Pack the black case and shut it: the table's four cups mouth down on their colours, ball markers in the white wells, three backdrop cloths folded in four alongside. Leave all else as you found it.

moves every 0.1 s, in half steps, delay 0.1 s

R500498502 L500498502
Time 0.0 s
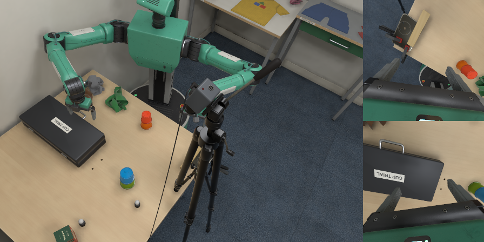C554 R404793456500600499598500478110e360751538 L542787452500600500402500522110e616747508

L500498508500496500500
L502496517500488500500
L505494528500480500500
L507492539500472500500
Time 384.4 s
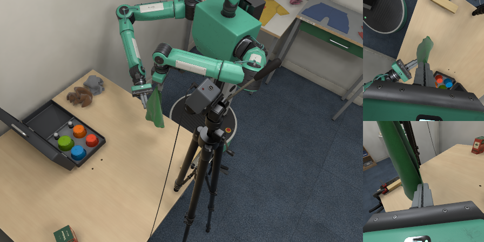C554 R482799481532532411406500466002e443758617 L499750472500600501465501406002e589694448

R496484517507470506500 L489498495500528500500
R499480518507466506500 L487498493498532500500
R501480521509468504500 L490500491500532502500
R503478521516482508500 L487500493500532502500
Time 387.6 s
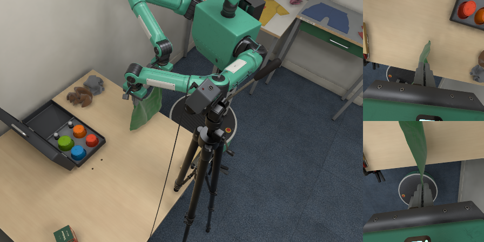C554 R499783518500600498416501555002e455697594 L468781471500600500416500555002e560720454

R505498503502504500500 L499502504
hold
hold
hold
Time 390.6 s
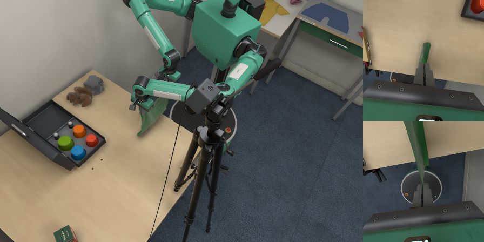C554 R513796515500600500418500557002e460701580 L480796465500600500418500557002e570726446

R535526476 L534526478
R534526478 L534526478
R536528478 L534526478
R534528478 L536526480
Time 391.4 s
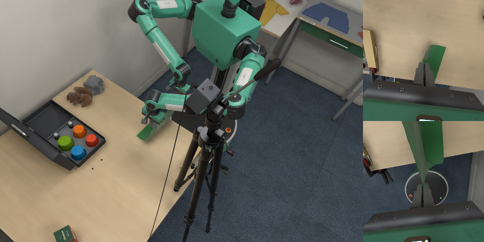C554 R527808504500600501418500557002e470709563 L494808455500600500418500557002e583731439

R536524480 L534522478
R534524478 L536524478
R536524478 L536522478
R537524476 L536522478
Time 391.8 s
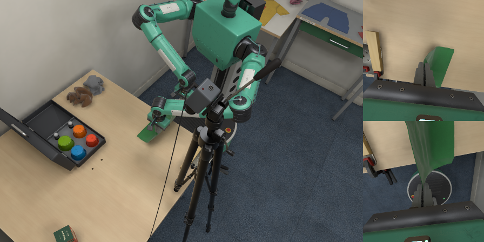C554 R535813499500600501418500557002e475714555 L501813450500600500418500557002e590733437

R537524476 L536522478
R536524478 L536524478
R536522478 L534522478
R536522478 L534522478
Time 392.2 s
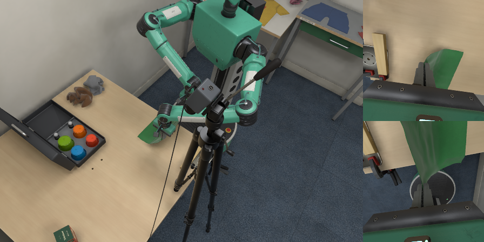C554 R542819494500600501418500557002e482719549 L509818445500600500418500557002e597735435

R534522478 L534522480
R529518483 L531518483
R522514487 L524512487
R512506495 L512506495
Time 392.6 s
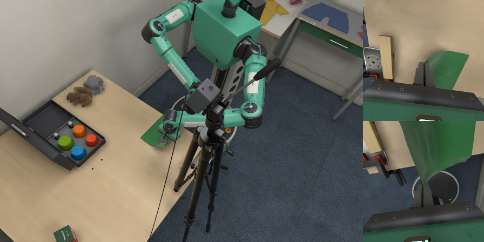C554 R548823490500600501418500557002e487723544 L515822441500600500418500557002e603737433

hold
hold
hold
hold
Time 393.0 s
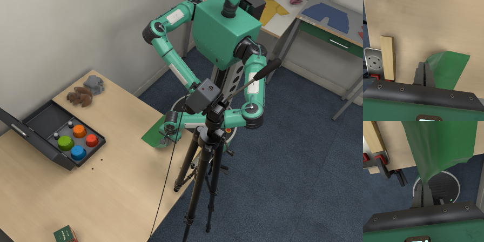C554 R549823489500600500418500557002e488723544 L515823440500600500418500557002e603737433

hold
hold
L499496504
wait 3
R501510502 L500508500
R502520500e499526498 L500520500
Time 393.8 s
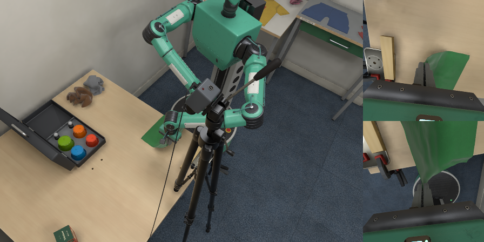C554 R549823489500600500418500557002e488724543 L515823441500600500418500557002e603738433

R504532501e494544499 L502532500
R501536504498502500500e492546500 L500536500
R494532509495502497500e484536506 L493532504497502497500
R484522515491500494500 L485524511493500494500
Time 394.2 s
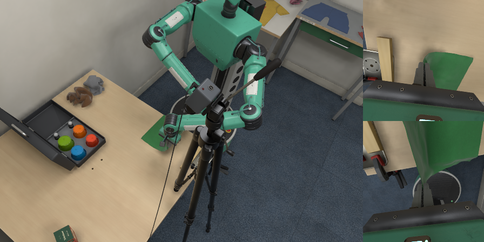C554 R549830489501600500418501558002e486731544 L515830440501600500418501557002e600741434

R474514520490500489500 L476514521492500490500
R469508525491500485500 L471508526491500487500
R468504527491500485500 L467504525489500485500
R467506527489500485500 L467504525489500485500
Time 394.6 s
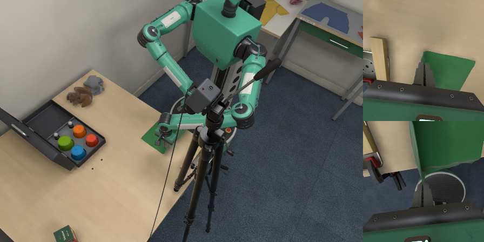C554 R543833493509599493419511557002e476733551 L509833444508599494418510557002e588742437

R469508525489500485500 L467506525489502487500
R467510525489500485500 L469508525489500487500
R469512525489500485500 L469510525489500485500
R469514525489500485500 L469512525489500485500
